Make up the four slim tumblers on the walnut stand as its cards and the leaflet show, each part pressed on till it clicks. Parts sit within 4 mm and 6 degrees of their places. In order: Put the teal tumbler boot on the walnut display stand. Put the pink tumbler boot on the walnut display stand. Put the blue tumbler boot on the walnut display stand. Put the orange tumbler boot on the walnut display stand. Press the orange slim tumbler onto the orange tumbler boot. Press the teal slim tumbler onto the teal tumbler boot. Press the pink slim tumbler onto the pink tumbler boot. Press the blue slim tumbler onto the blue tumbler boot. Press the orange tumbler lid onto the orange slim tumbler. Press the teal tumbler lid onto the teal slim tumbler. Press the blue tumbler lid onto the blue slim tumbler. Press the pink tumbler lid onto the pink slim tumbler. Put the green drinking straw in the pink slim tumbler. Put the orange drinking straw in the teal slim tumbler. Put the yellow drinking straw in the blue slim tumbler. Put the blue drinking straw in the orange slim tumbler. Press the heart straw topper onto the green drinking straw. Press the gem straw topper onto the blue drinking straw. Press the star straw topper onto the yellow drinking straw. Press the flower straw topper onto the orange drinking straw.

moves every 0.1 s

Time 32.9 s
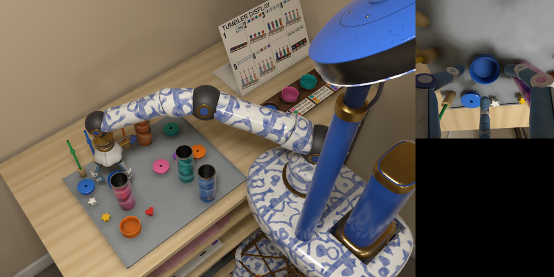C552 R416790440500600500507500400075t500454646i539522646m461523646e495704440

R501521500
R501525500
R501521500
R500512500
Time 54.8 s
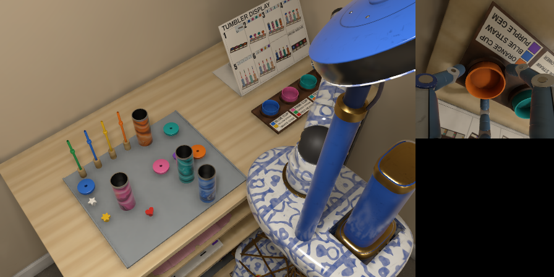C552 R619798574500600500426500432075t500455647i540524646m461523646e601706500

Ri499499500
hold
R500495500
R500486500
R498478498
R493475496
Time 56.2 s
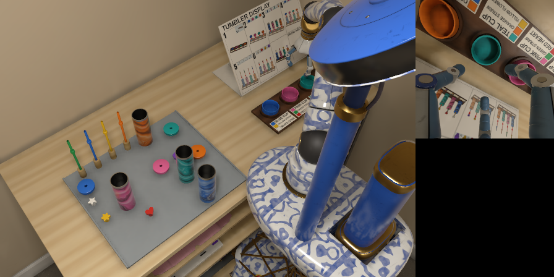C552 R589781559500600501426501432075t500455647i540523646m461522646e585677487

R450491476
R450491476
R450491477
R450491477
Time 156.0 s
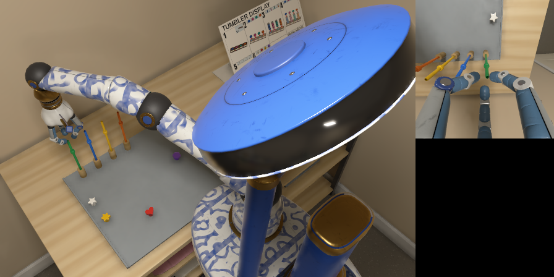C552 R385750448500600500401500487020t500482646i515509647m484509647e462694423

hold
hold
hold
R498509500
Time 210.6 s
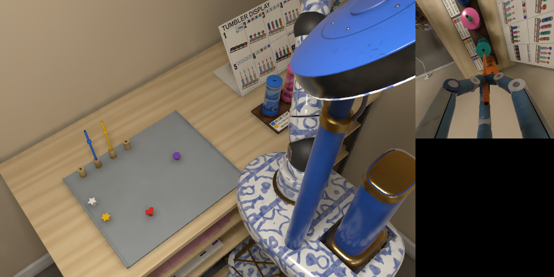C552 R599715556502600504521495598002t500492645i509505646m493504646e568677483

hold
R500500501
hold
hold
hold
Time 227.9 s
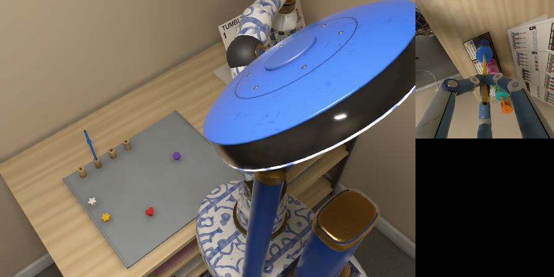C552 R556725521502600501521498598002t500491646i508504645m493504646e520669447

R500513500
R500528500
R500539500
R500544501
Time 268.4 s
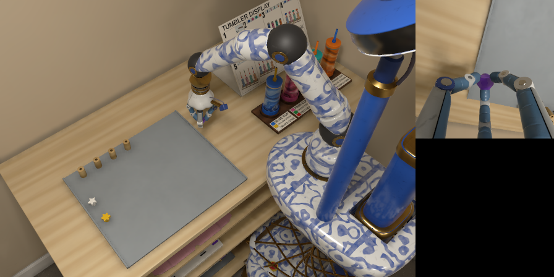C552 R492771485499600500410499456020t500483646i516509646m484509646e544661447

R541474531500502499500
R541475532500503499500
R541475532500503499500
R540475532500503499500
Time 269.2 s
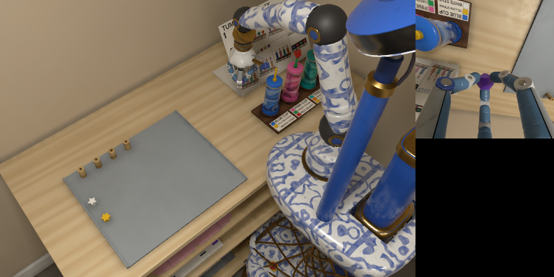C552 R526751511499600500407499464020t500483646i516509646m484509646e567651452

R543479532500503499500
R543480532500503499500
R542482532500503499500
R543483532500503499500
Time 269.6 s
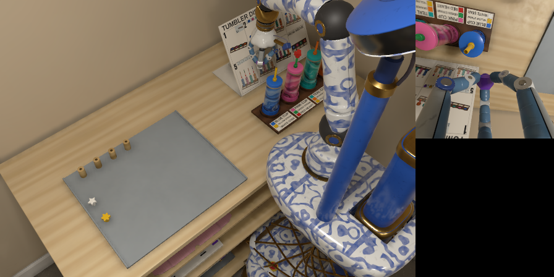C552 R544742525499600500405499468020t500483646i516509646m484509646e573650454

R544485532
R544487532501502499500
R544489532501503499500
R545490531500503499500e495506519
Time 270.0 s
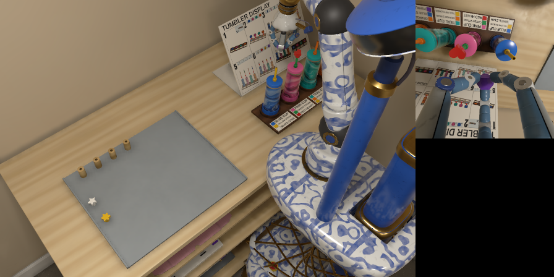C552 R563737538500600500404500471020t500483646i516509646m484509646e574651460

R546491531500503499500e494508522
R546492531501503500500e497509525
R546493531501503500500
R547495531501503499500
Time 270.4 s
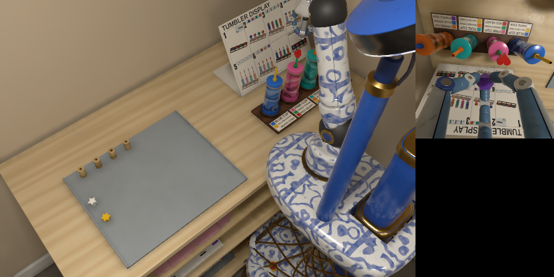C552 R583734551500600499403500475020t500483646i516509646m484509646e572655471

R547496531501503499500
R547496530
R548497529501502500500
R548499529501503500500
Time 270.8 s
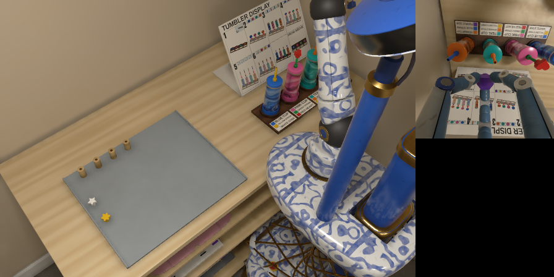C552 R603732564500600499402500478020t500483646i516509646m484509646e577662485

R545502527500503500500
R540505524500502500500e518523530
R530510518501502499500e513519522
R519513511
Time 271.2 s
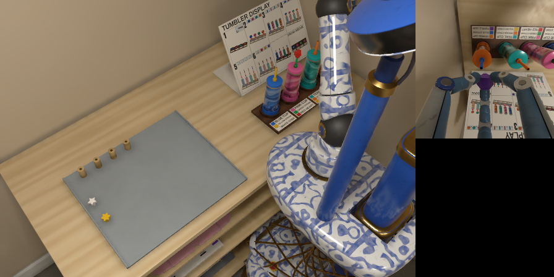C552 R618735573500600499402500482020t500483646i516509646m484509646e585672499

R509509505
hold
hold
Ri474483482m527485481
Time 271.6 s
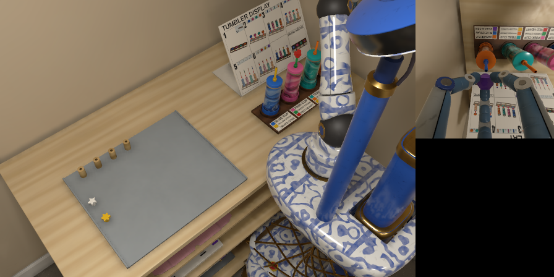C552 R619737574501600500402500482020t500483646i516509646m484509646e586673500

hold
hold
R499509499
R499518498
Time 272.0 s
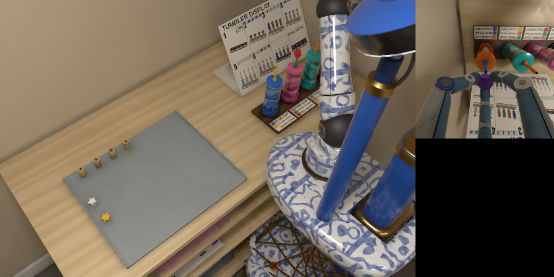C552 R619739574501600500402500482020t500483646i516509646m484510646e586673500

R499520499
R499516500
R500513500
R500511500
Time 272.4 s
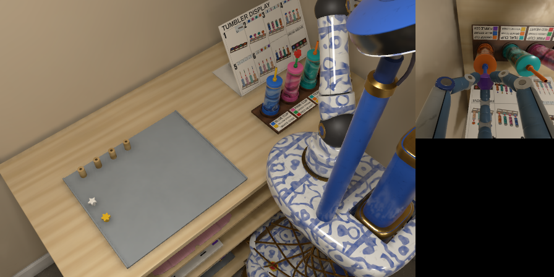C552 R619746574501600500402500482020t500483646i516509646m485510645e585674501

R500511500
R500513500
hold
R500511501i473485482m525485483
hold
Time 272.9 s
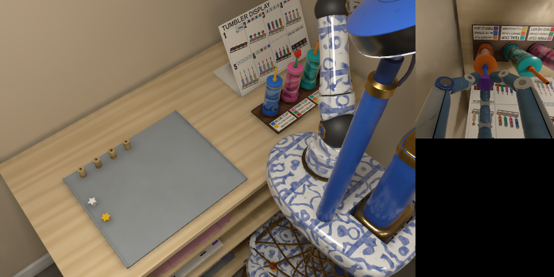C552 R619747573501600501402501482019t500484645i516509645m485510645e585674501

hold
R499506501t500516492i479488488m520488489
R499501501t500506498i492496497m507496497
R500500501t500499500i500500501m500500501
R500501500t500499500i501500500m499500500
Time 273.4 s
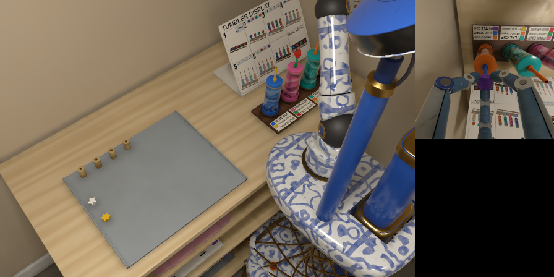C552 R619746574501600500402501482023t500482646i517509646m483510646e585674500

Rt500498499i501500499m499501499
R500500500t500498499i501501499m499501499
R500491500t500495500i504503500m496502500
R499482499t500494501i505504501m495503501
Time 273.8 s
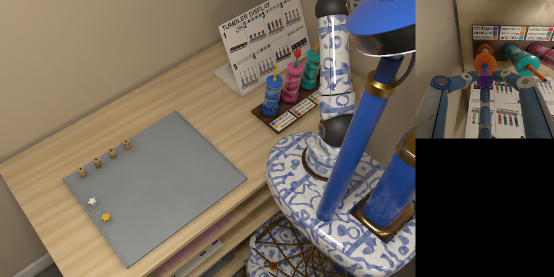C552 R619745574501600500402501482027t500479645i519510646m481511645e585674500

R494479497i504503501m496502501
R486481495
R473486489500499500500e484488486
R462490484e478484479
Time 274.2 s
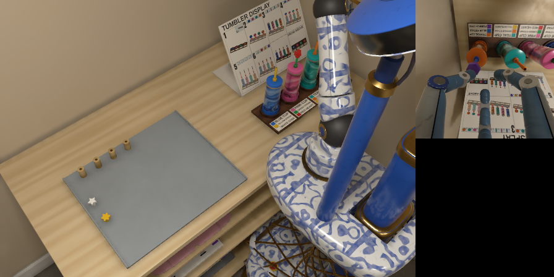C552 R611737570501600500402501481036t500474646i523513646m478513646e582670496

R453494479500499500500t500499500e477482473
R450498476499499500500e479482470
R448502475499498501500e481483470
R449504474e484485470
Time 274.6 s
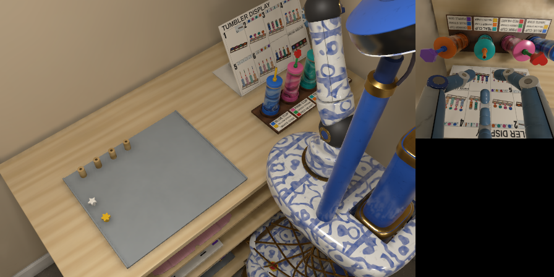C552 R590737560500600501402500479037t500473646i523513646m478513646e573662483

R450506474499498500500
R451506473
R451507472499499500500
R452509471500499501500
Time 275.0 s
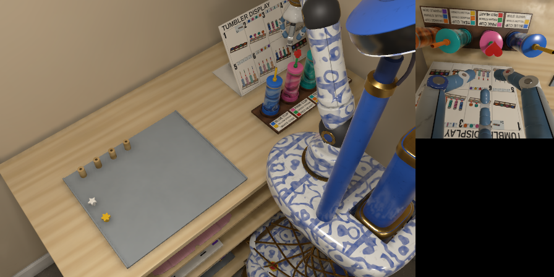C552 R569740548501600500403501477037t500473646i523513646m478513646e568657471

R453510471500498501500
R453510471499498501500
R453510471e492497483
R454511470499498500500e491498484
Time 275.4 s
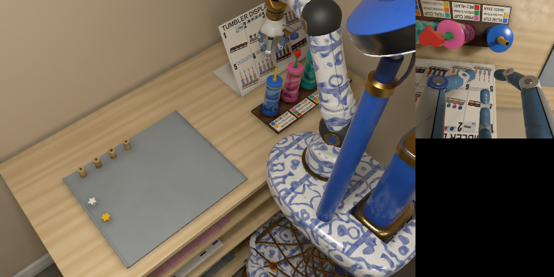C552 R549744536500600500403500475037t500473646i523513646m478513646e566654462

R454512469e492498485
R455513469e492499487
R455513468499499501500e491501488
R454513468500498501500e489502489
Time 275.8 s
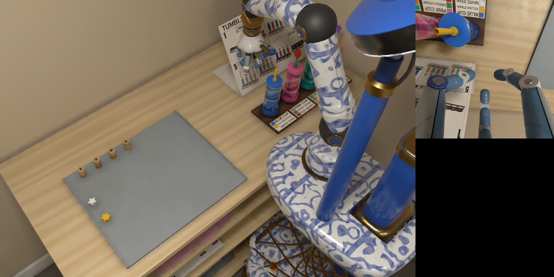C552 R529750523501600500404501473037t500473646i523513646m478513646e562654456

R455514468500498501500
R456514468
R455515467499498500500
R455515467
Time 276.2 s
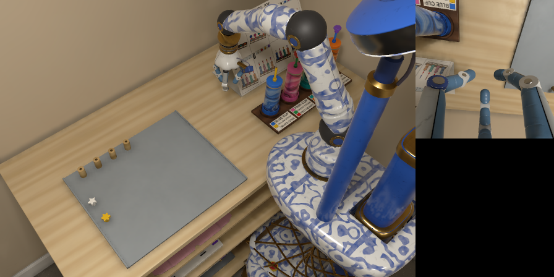C552 R511756509501600500404501471037t500473646i523513646m478513646e556656452

R456516467500498501500
R457516467500498501500
R457516467e476512488
R457517468500499501500e474514488
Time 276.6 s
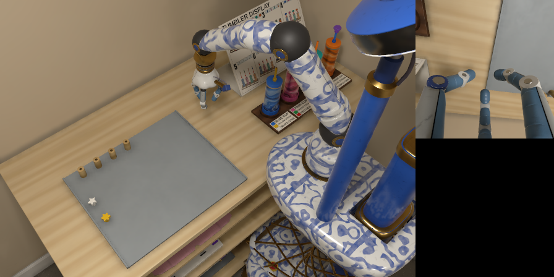C552 R492763495501600500405501469037t500473646i523513646m478513646e546660448

R458517467500498501500e475515489
R458517467499498501500e476517489
R458518467
R459518467500499501500
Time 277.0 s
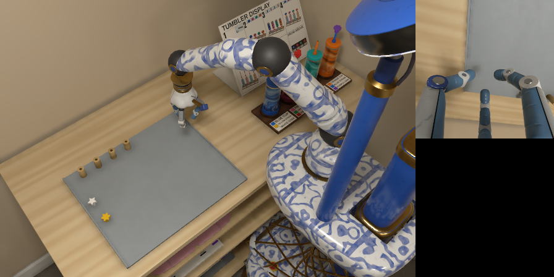C552 R474771481501600500406501467037t500473646i523513646m478513646e535668443

R458519467500498501500
R459519468500498501500
R459520468500498501500
R459520467
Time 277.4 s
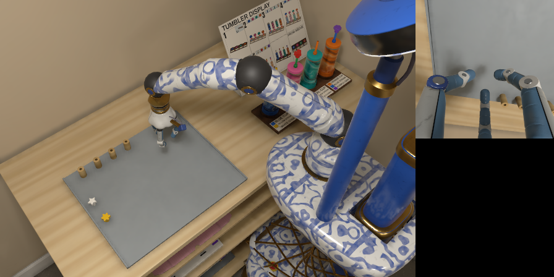C552 R456779467501600500407501464037t500473646i523513646m478513646e525679439

R459520467500499501500e475535488
R460521467500498501500e477538488
R460521468e478541492
R463520471e480542496
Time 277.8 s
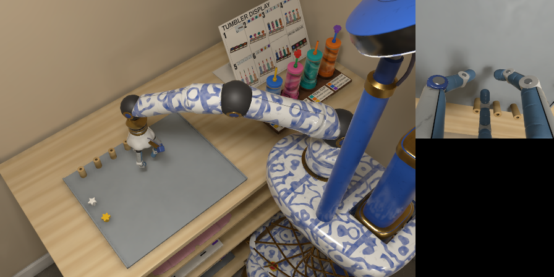C552 R442787454501600501407501463037t500473646i523513646m478513646e514695435

R469517476499499501500e485540498
R476513482
R486507490
hold
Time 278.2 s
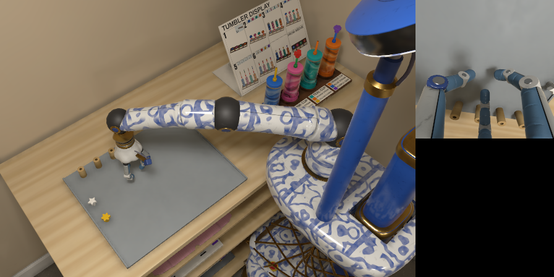C552 R431793446501600500408501462037t500473646i523513646m478513646e509710434

R500500501
hold
hold
hold
B500502500
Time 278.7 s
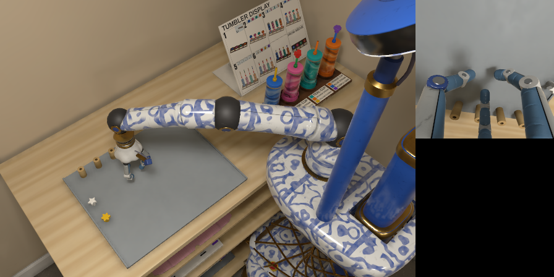C552 R431793446500600500408500462037t500473646i523513646m478513646e509710434

B500508500
B500517500
B500525500
B500533500
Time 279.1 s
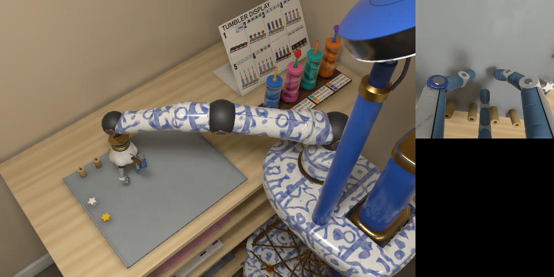C552 R426793442500600500408500462037t500473646i523513646m478513646e504710430

B500538500
B500541500
B500543500
B500543500
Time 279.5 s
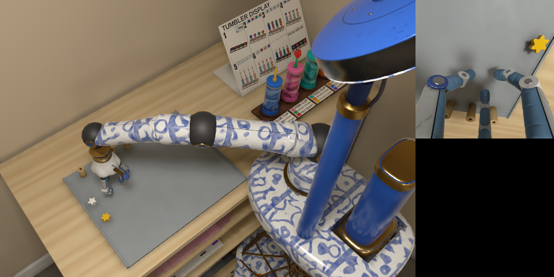C552 R413793431500600500408500462037t500473646i523513646m478513646e491710420

B500540500
B500534501
B500527501
B500520500
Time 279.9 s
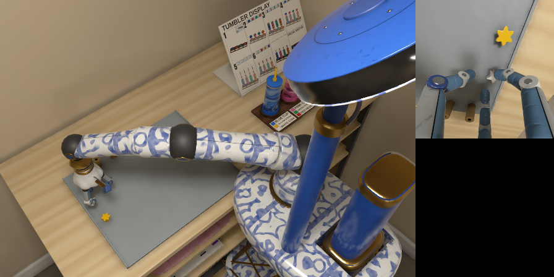C552 R402793422501600500408500462037t500473646i523513646m478513646e480710410

B500511500
hold
hold
hold
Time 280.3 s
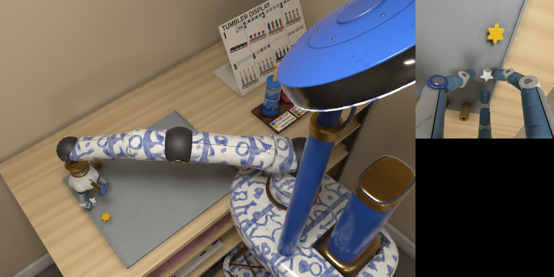C552 R400793420500600500408500462037t500473646i523513646m478513646e478710408

hold
hold
R500501500500499500500
R498508500500495500500
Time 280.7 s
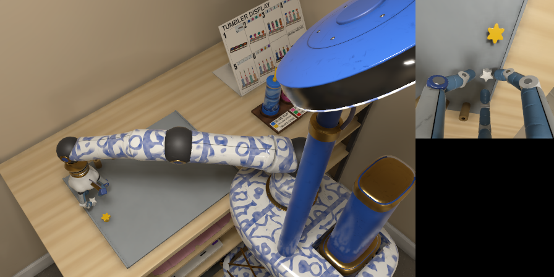C552 R400793420500600500408500461037t500473646i523513646m478513646e477710408

R496514500500491500500
R496517500500492501500
R498516500500496501500
R500510499
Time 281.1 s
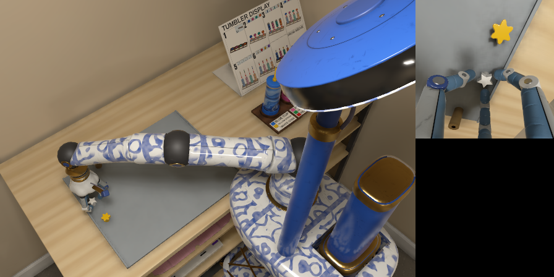C552 R398800420500600500412500452037t500473646i523513646m478513646e476715409

hold
hold
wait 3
R500499500
hold
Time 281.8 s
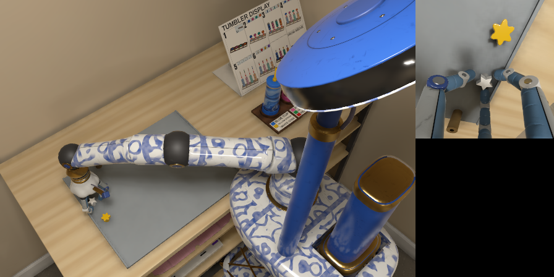C552 R398800420500600500412500452037t500473646i523513646m478513646e476715409

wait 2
Rt500504500i496498500m503498500
hold
Rt500504500i496498500
Rt500504500i496497500m503498500
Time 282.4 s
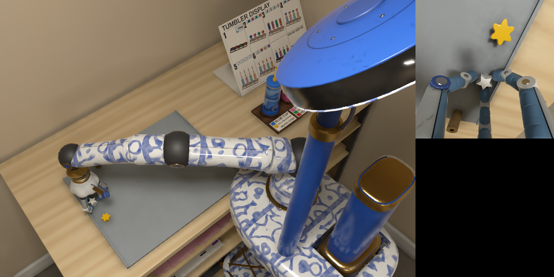C552 R398800420500600500412500452030t500477646i519511647m480512646e476716409

Rt500504500i496497500
Rt500504500i496497500m503498500
Rt500501500i498499499m500499500
Rt500509496i488493494m511493495
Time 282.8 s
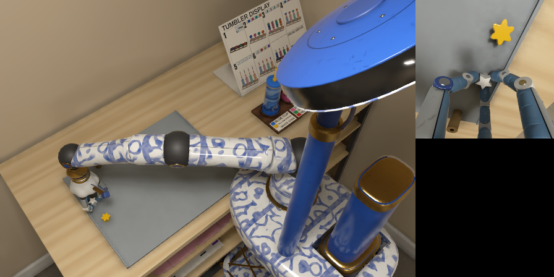C552 R398800420500600500412500452025t500480647i517510647m481511647e476715409

Rt500517491i478487486m521487487
Rt500523487i472484480m528484481
R500495500i474484481m526485482
R501486500i475484482m525485483
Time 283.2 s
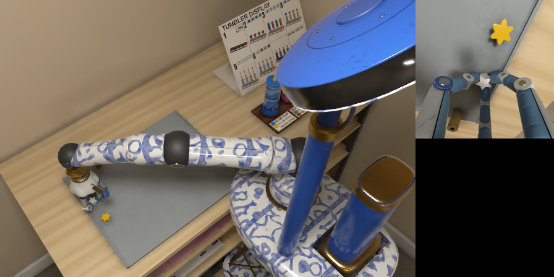C552 R398799420500600500412500452021t500481646i514510645m484510645e476715409

R507479504
R517477511i476483482
R528478518
R537480524
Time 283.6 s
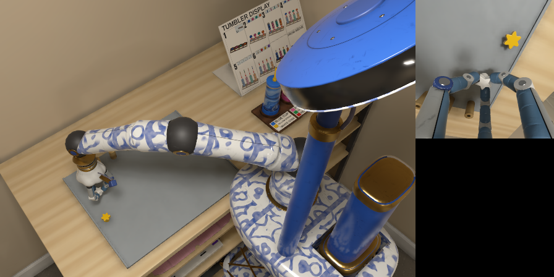C552 R407790425499600500412499452021t500481646i514510645m484510645e481701409

R543482527500501499500
R545483529e523459503
R545483530501501499500
R545484530501501499500
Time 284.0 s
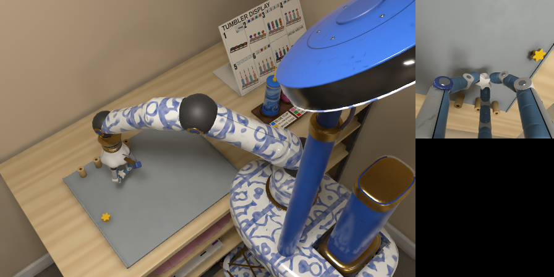C552 R423784436499600500412499453021t500481646i514510645m484510645e491682410

R546484530
R545483529500501498500i477482482m524484483
R545482529
R545482530500501499500
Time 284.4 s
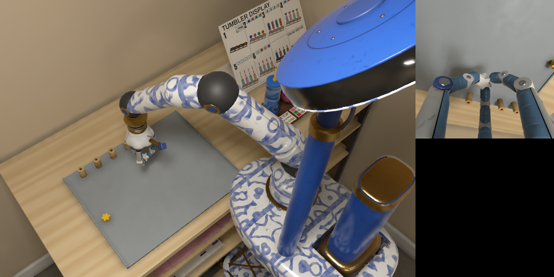C552 R445776449499600500411499454021t500481646i515509645m484510645e502669415

R545482531e527478508
R545482530500502499500
R544482529
R545482531
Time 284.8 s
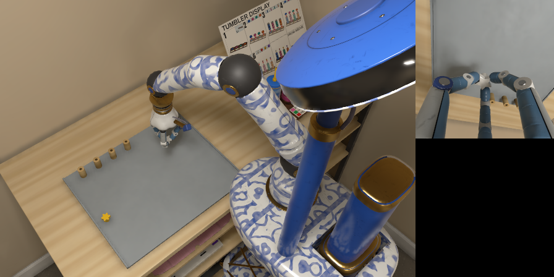C552 R464768461499600499410499456021t500481646i515509645m484510645e515660419

R545482530501501499500
R545482530
R545483530500501499500i477482483m523483484
R545483530500501499500
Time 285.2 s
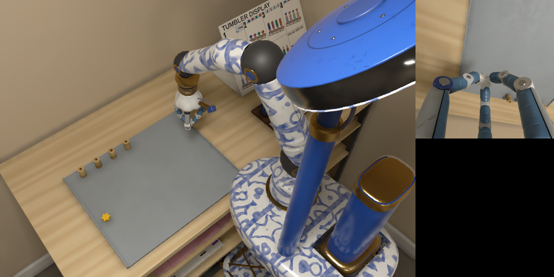C552 R483761474499600500410499457021t500481646i515509645m484510645e527654423

R546483530
R546484530500502499500
R545484530
R545484530e514497503
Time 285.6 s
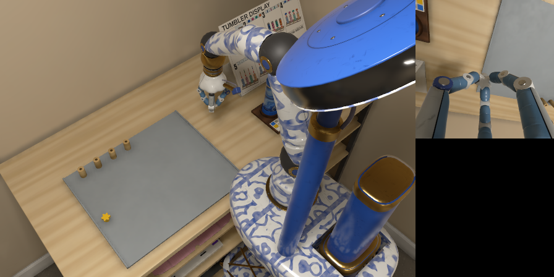C552 R502754486499600499409499459021t500481646i515509645m484510645e538651426

R545484530501501499500
R545484529
R546484530500501499500
R545483530500501499500
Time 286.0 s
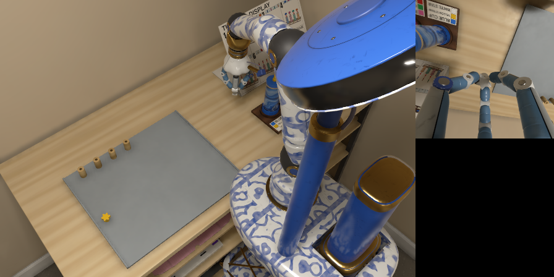C552 R519748497499600500409499460021t500481646i515509645m484510645e543650428

R544483529
R545482528501501499500
R545482528
R544481528500501499500i477482483m522483484
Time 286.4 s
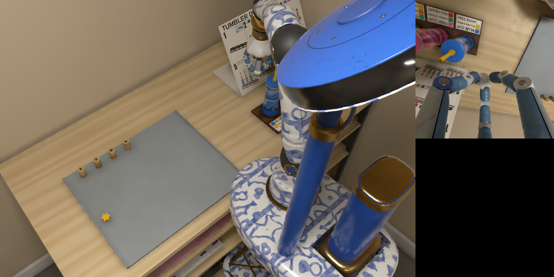C552 R540740510499600500408499461021t500481646i515509645m484510645e544651432

R541482527
R537486524500501499500e494507520
R530493519
R520501513
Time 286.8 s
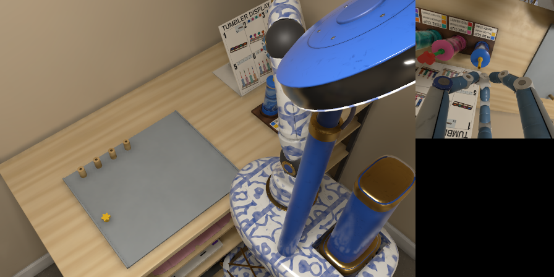C552 R554735520500600499408499462021t500480646i515508645m484509645e542654441

R512504508
hold
R500500501501501500500
hold
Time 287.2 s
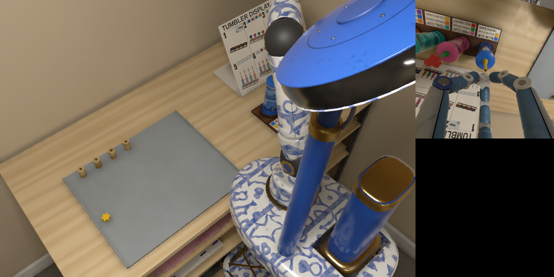C552 R556736521500600500407500463021t500480646i515508645m484509645e542655443

hold
R499510499
R497520498
R498521498t500523487i478482484m521483485
